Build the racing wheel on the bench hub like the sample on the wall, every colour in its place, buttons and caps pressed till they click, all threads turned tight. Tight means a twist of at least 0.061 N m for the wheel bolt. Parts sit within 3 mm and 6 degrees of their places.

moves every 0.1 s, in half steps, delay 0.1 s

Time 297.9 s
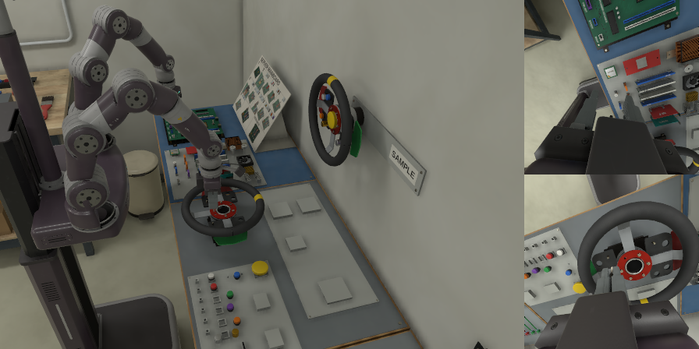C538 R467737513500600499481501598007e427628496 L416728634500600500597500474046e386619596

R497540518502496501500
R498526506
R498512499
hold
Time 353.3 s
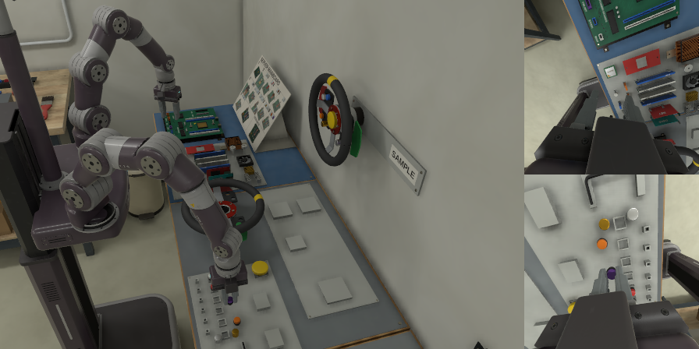C538 R482757442501600500403500477016e444643456 L416728634500600500597500474046e386619596

R485408567501510503500
R481422594501516503500
R476438611502520501500
R475448619502520501500
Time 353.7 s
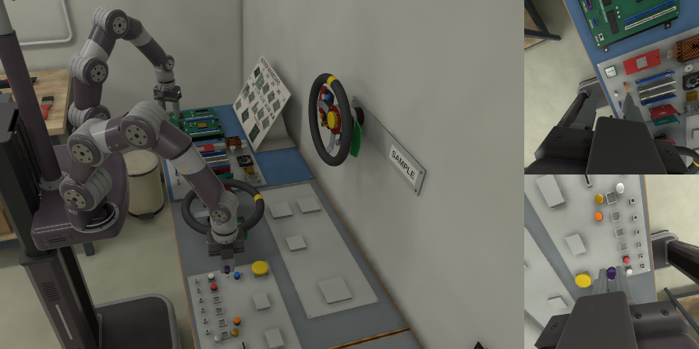C538 R479741459500600499401500487016e435630468 L416728634500600500597500474046e386619596

R473456623504520502500
R472464625504520502500
R472478625504520502500
R474496621502520501500
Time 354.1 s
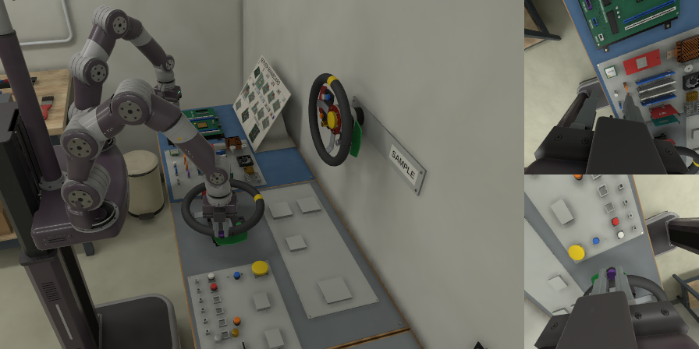C538 R474733484500600499400500502016e428625480 L416728634500600500597500474046e386619596

R478520601502518501500
R483546573504514502500
R487560542504508502500
R492560514
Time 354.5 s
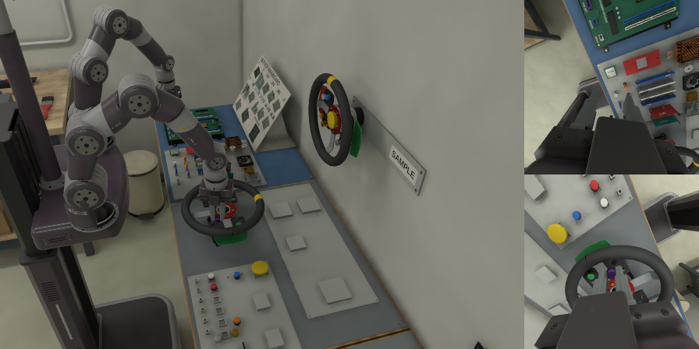C538 R471741501499600500401499512016e431629489 L416728634500600500597500474046e386619596

R496548498
R497528497
R499512497
hold
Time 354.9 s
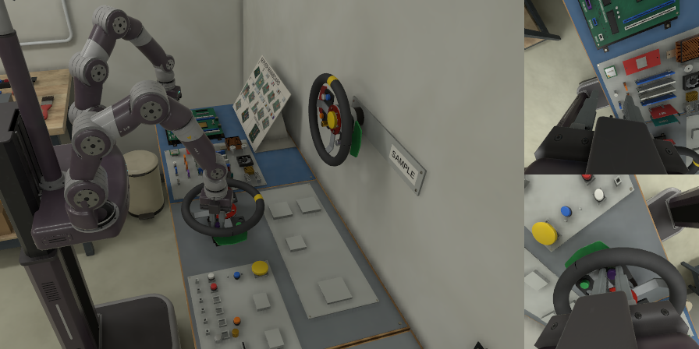C538 R470748501500600500401500512016e434633490 L416728634500600500597500474046e386619596

R498500499
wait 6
R497500497
R498502495498502499500
R500504496
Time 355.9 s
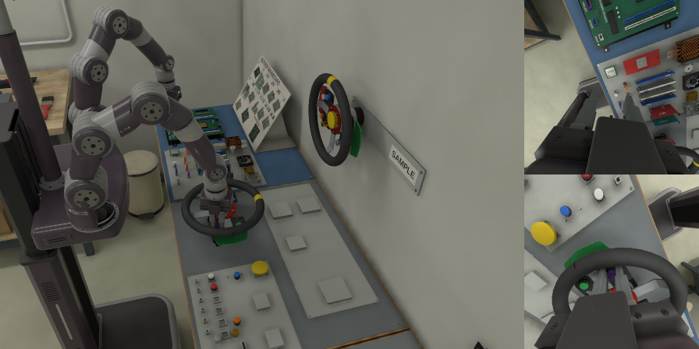C538 R470748501500600500401500512016e435633490 L416728634500600500597500474046e386619596

R499506497
R498508499
R498508499
hold
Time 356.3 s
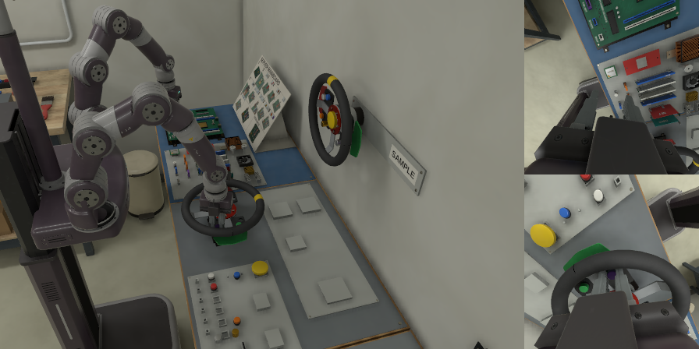C538 R470750501500600499401500513016e436634491 L416728634500600500597500474046e386619596

hold
hold
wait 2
R499504497
R499510497
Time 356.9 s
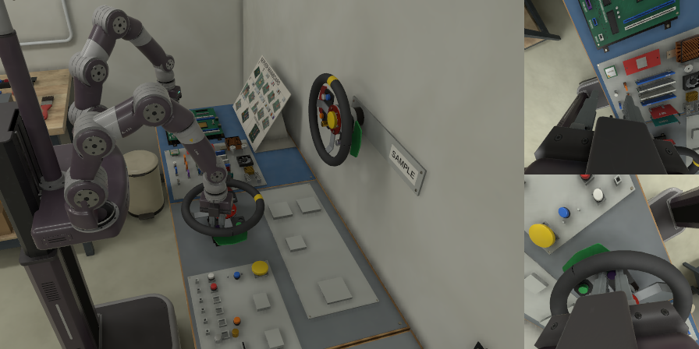C538 R470751500500600500401500513016e436634491 L416728634500600500597500474046e386619596

R499514497
R499516497
R499520497
R499524497
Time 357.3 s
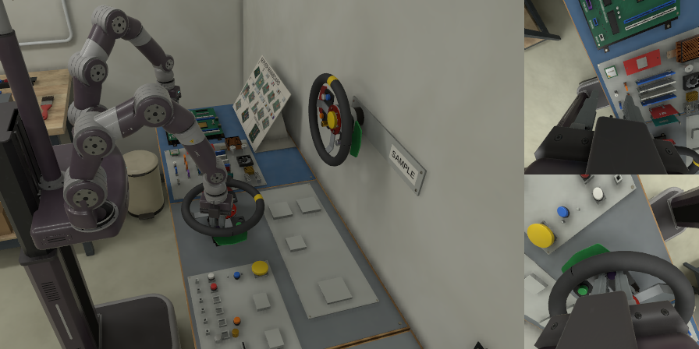C538 R470752501500600500401500513016e437635491 L415728634500600500597499474046e386619597

hold
hold
R497510497
R497502497
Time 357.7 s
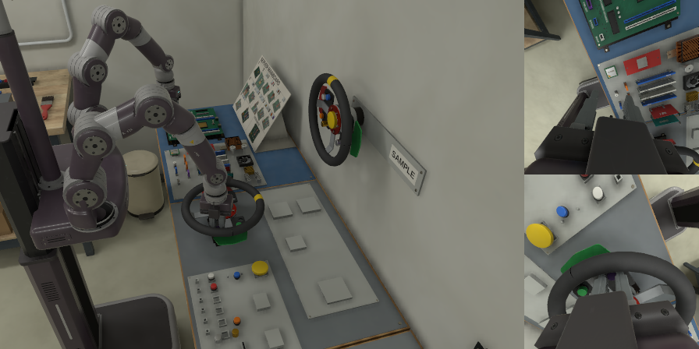C538 R470752501500600500401500513017e437636491 L415728634500600500597499474046e386619597

R497496497
R499492497
hold
hold
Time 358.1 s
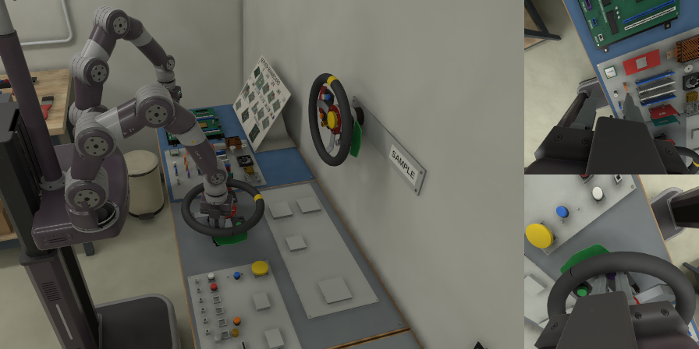C538 R470752501500600500401500512017e437635491 L416728634500600500597500474046e386619596

hold
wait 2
R498498499
hold
hold
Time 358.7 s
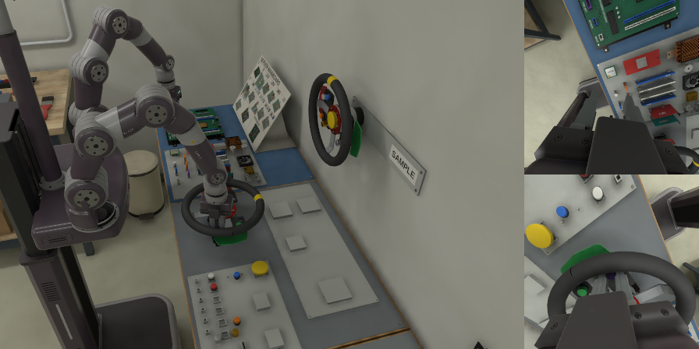C538 R470752501500600499401500513017e437635491 L416728634500600500597500474046e386619596

hold
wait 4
R498498499500500500510
R499496497500500500507
R497494497
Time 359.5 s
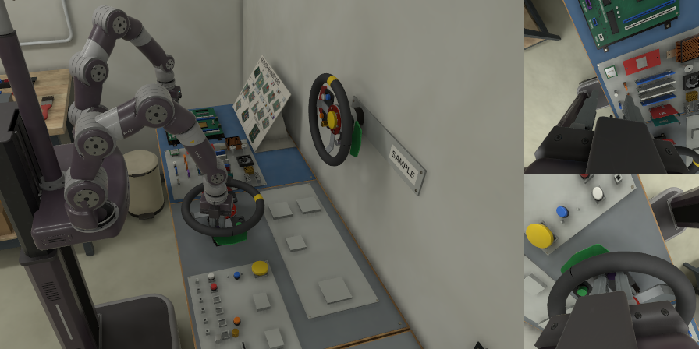C538 R470752501500600499401500513027e437635491 L416728634500600500597500474046e386619596

hold
hold
hold
R498496499
R498486499
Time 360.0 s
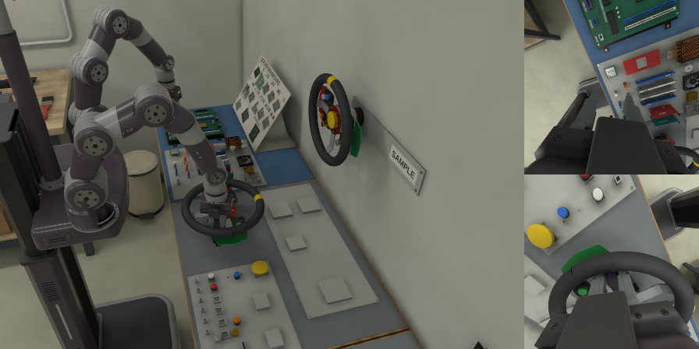C538 R470751501500600499401500513024e436635491 L416728634500600500597500474046e386619596

R498470499
R499446493
R499428480503498499500
R498432452
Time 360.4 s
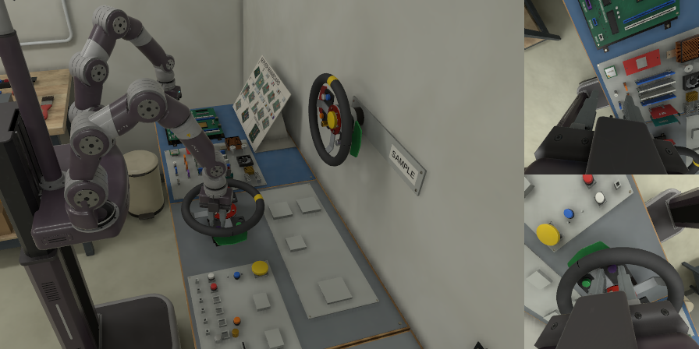C538 R470742499500600500401500512024e430628488 L416728634500600500597500474046e386619596

R497452423500496500500
R496494394497496501500
R496532379497494501500
R496562379
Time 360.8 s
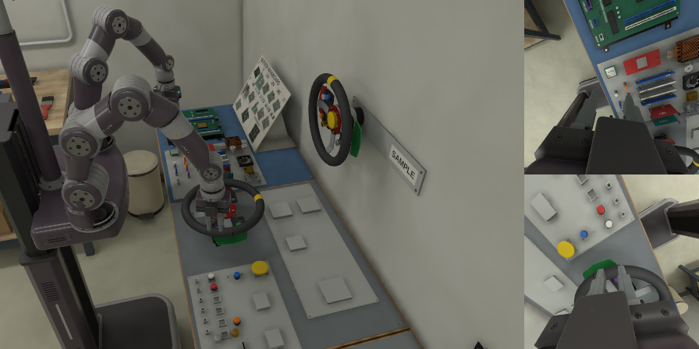C538 R470739480500600500400500509024e428626478 L416728634500600500597500474046e386619597

R495578390498496499500
R495588407498496499500
R495588429498496499500
R496576453
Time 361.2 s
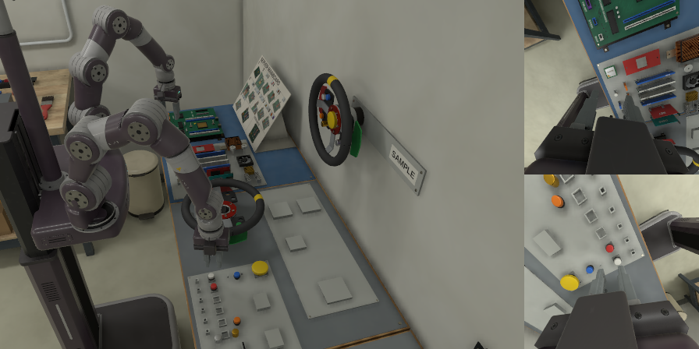C538 R469754463500600501400500506024e436633469 L416728634500600500597500474046e386619597

R496558472496498498500
R496536488
R495518496
R496506498
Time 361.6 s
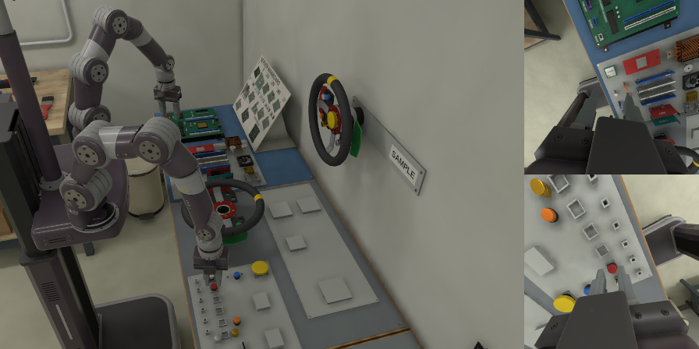C538 R469765458500600500400500505024e443643464 L416728634500600500597500474046e386619596

R498502499
hold
hold
hold
hold
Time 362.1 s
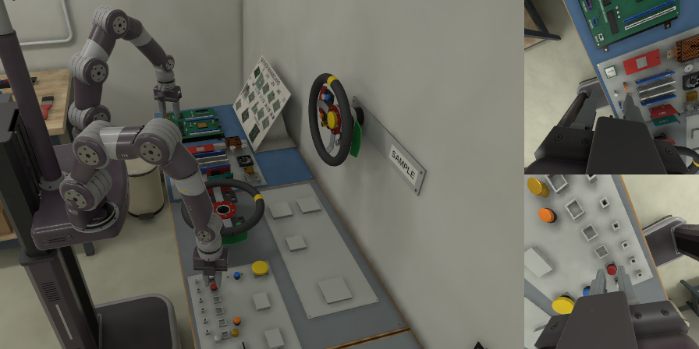C538 R469765458500600500400500505024e443644464 L416728634500600500597500474046e386619596

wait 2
R499502502500500500506
R499508502
R497514501
R497518501
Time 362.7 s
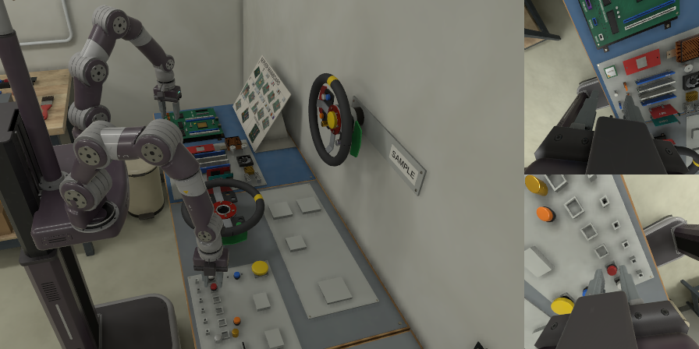C538 R469767458500600500400500505030e444645464 L416728634500600500597500474046e386619596

R497516501
R498510499
hold
hold
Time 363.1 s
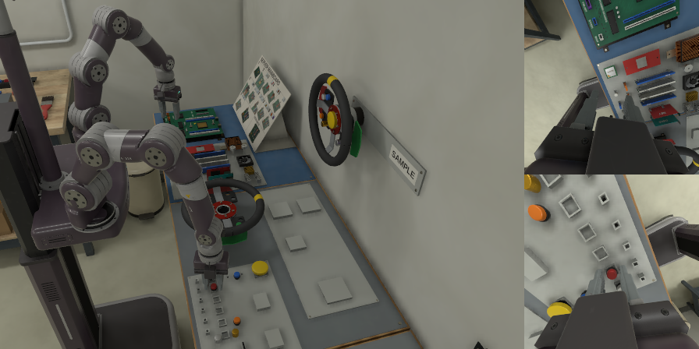C538 R469769458500600500400500505030e445647464 L416728634500600500597500474046e386619596

hold
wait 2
R498498499502500501470
hold
hold
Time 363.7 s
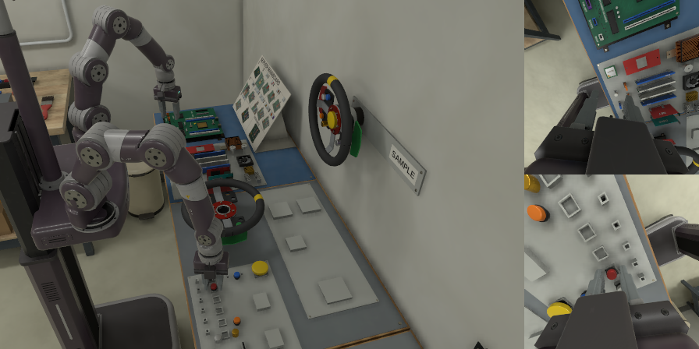C538 R469769458500600500400500505018e445647463 L416728634500600500597500474046e386619596

hold
R497494501
R497484501
R499462502
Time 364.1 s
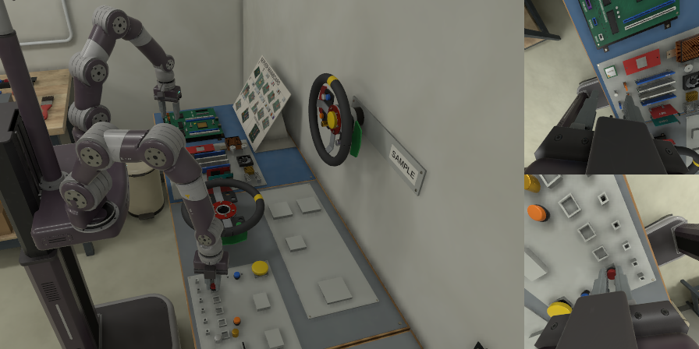C538 R469768458500600500400500505016e445646464 L416728634500600500597500474046e386619596

R501434503
R504410512
R508396529
R515396552500502500500
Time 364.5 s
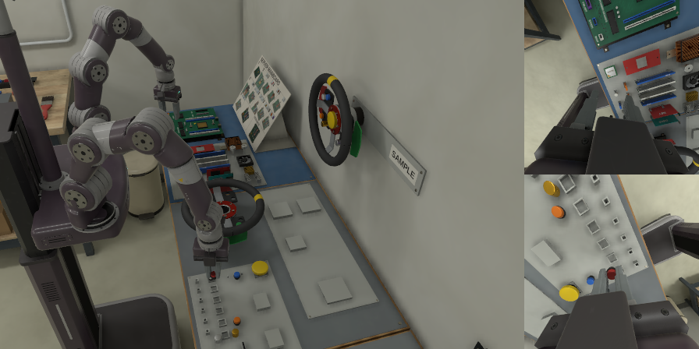C538 R470754460500600500400500505016e439637466 L416728634500600500597500474046e386619596

R523408575502504501500
R529426592502504501500
R535442605502504501500
R537460615502504501500
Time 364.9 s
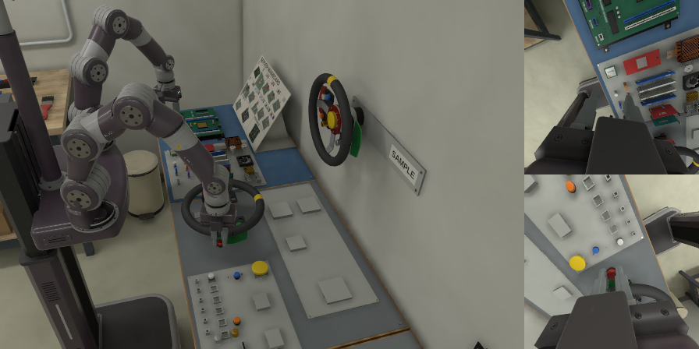C538 R476735479501600499400501508016e430626478 L416728634500600500597500474046e386619596

R539474622504504502500
R538490619504506502500
R535506614
R530530596503504499500
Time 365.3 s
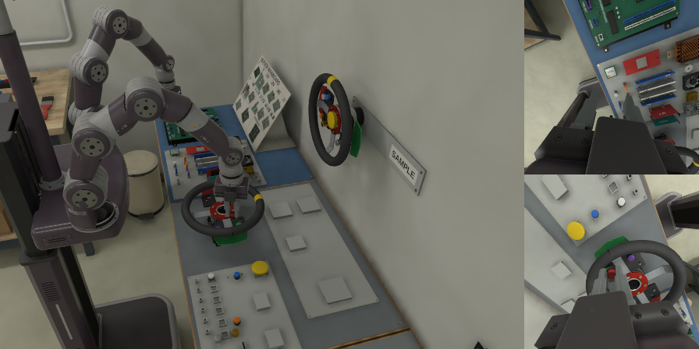C538 R483732500499600499401499512016e433628486 L416728634500600500597500474046e386619596

R522552572
R513562542
R504560517
R498546504
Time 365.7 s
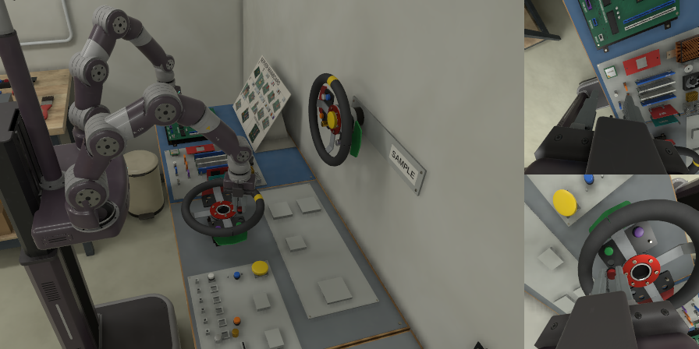C538 R488744513500600500401500513016e442638496 L416728634500600500597500474046e386619596

R498528499
R498512499
hold
hold
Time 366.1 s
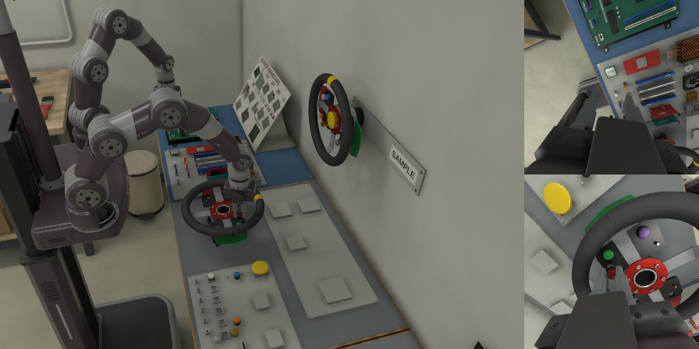C538 R488748513500600500401500513016e443641497 L416728634500600500597500474046e386619596

R499500497
hold
hold
hold
hold
hold
R499498497
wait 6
R497500497
R498500495
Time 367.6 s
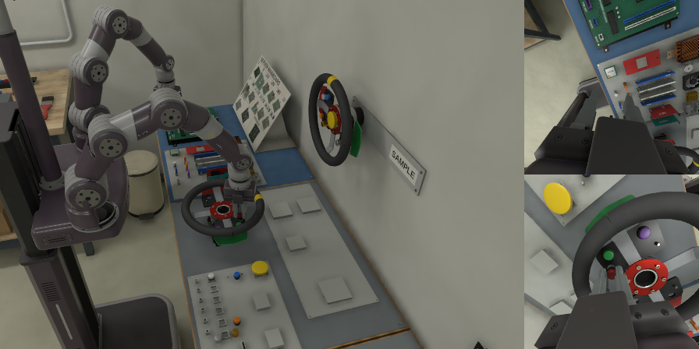C538 R488748513500600500401500513016e443641497 L416728634500600500597500474046e386619596

R500504496500502500500
R499506497
R499508497
R498508499
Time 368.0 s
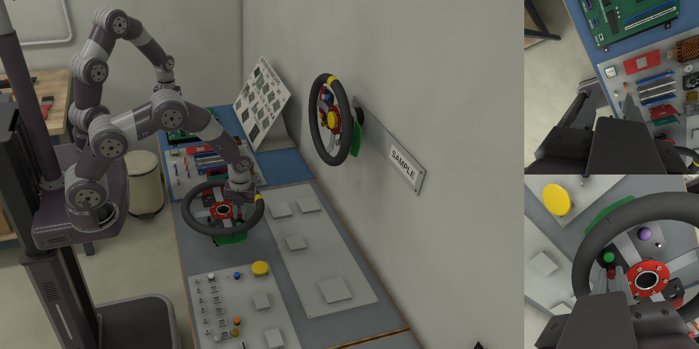C538 R488750513500600500401500514016e444641497 L416728634500600500597500474046e386619596

hold
hold
hold
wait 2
R497504497
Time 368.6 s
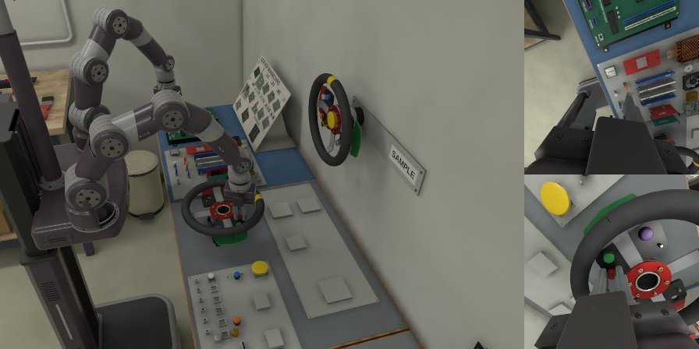C538 R488751513500600500401500514016e444642497 L416728634500600500597500474046e386619596

R497510497
R497514497
R497516497
R497520497
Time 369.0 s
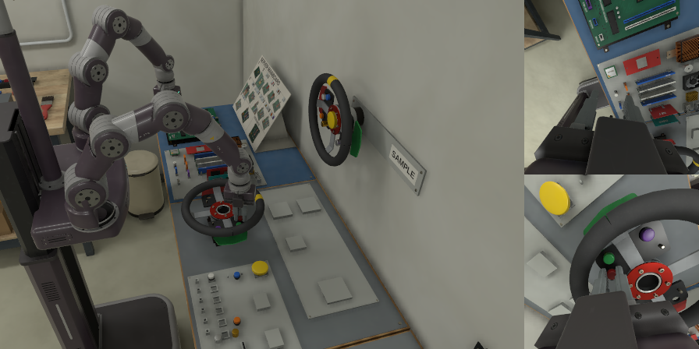C538 R488752513501600501401501513016e445643497 L416728634500600500597500474046e386619596

R497524497
hold
hold
R497512497
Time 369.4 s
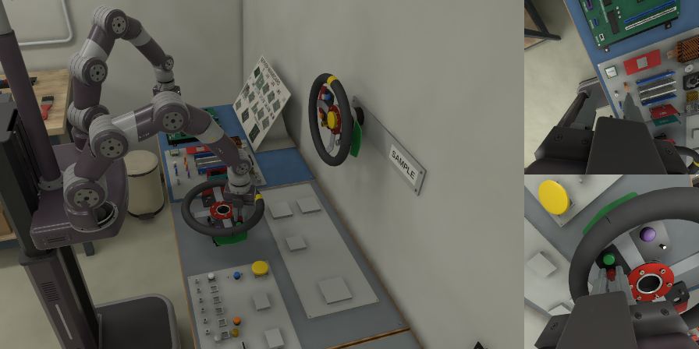C538 R488752513501600501401501514017e445643497 L415728634500600500597499474046e386619597

R497502497
R497498497
R497494497
hold
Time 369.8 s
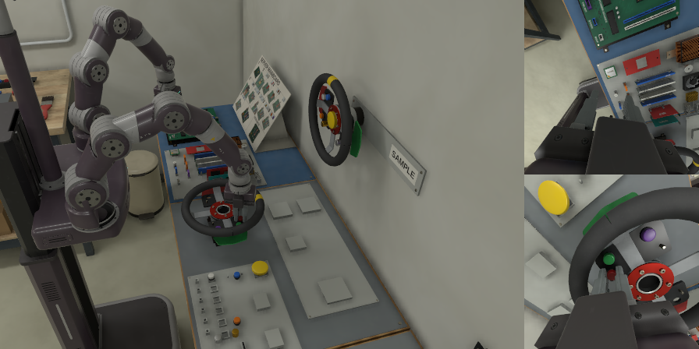C538 R488752513500600500401500514017e445643497 L416728634500600500597500474046e386620596

hold
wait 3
R497498497
hold
hold
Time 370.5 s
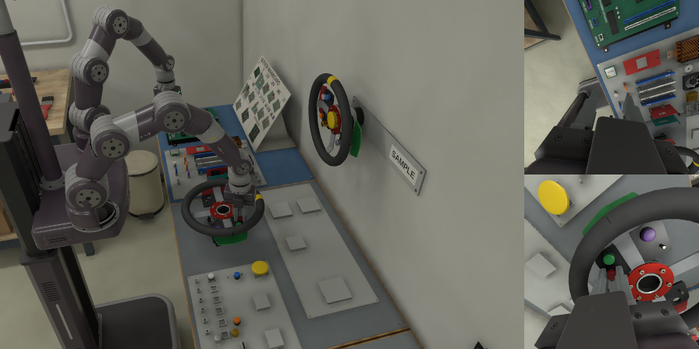C538 R488752513500600500401500514017e445643497 L416728634500600500597500474046e386619596

hold
R499498497500500500500
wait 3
R499498497500500500510
R497496497500500500507
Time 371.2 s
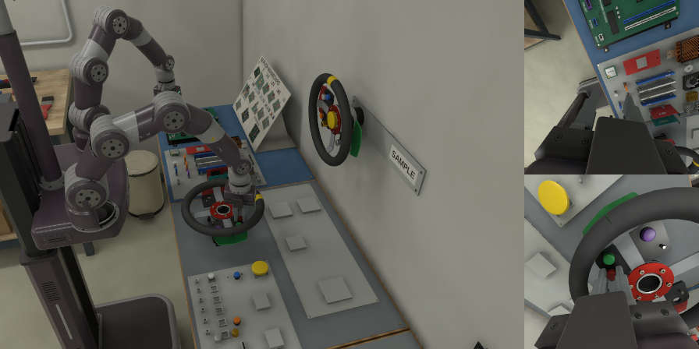C538 R488752513500600500401500514017e445643497 L416728634500600500597500474046e386619596

R497494497
hold
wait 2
R498496499
R498486499
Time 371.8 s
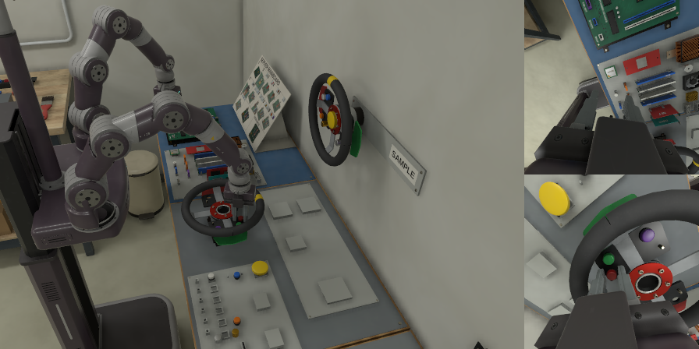C538 R488752513500600500401500514024e445643497 L416728634500600500597500474046e386619596

R499472497
R497448490
R496430479499498502500
R492428456499494502500
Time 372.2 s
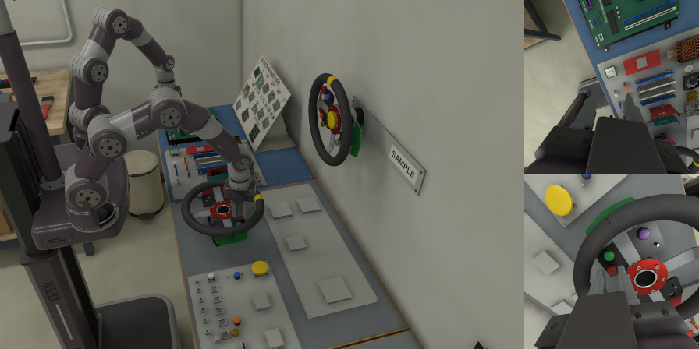C538 R488744512500600500401500513024e441637494 L416728634500600500597500474046e386619596

R488442428500490500500
R485472399500486500500
R483500378498482499500
R483516372498482499500
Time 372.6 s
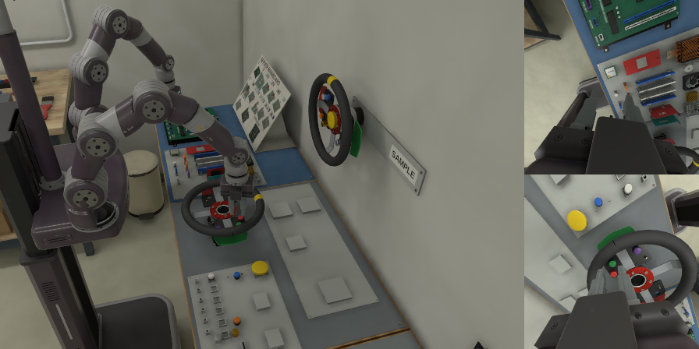C538 R486735496500600501400500505024e436630484 L416728634500600499597500474046e386619596

R482524371497482501500
R481530373497482501500
R481536373498482499500
R479538372498484499500
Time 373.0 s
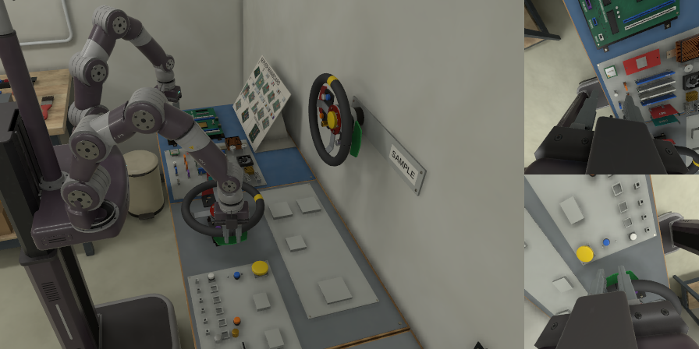C538 R483739473500600501400500494024e436631474 L416728634500600500597500474046e386619596

R480540375497484501500
R480542375497482501500
R480542375498482499500
R480542375498482499500
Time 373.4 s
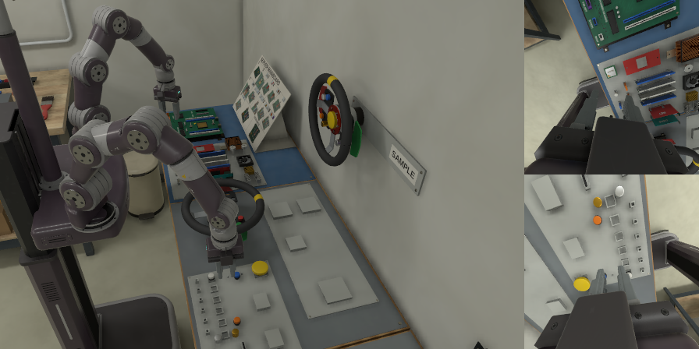C538 R478748444500600501402500480024e439637456 L416728634500600500597500474046e386619596

R482542380496484498500
R482546395496486498500
R485548416498488499500
R489548443497492501500
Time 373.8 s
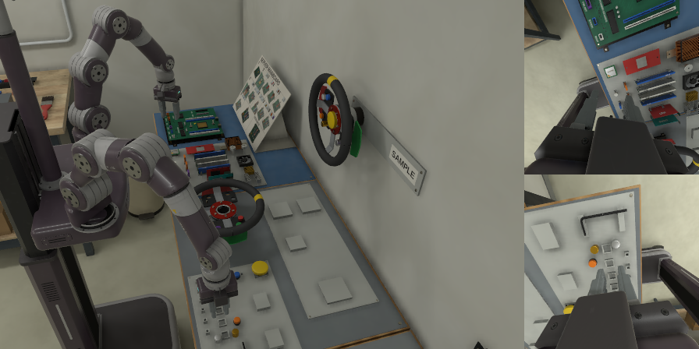C538 R475758422500600501405500469024e440646442 L416728634500600500597500474046e386619597

R493542469497496501500
R496530488
R497516497
hold
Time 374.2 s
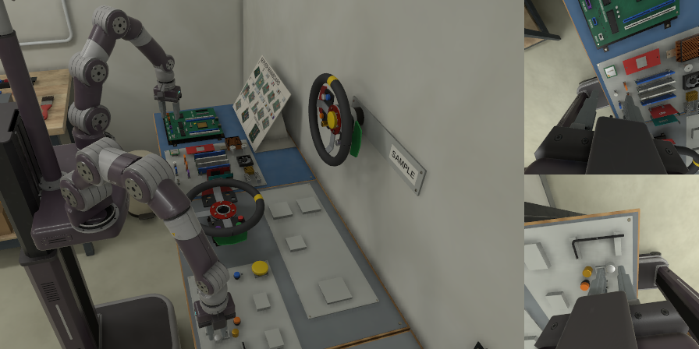C538 R474765416499600500406500467024e441652439 L416728634500600500597500474046e386619596

R497500501
hold
hold
hold
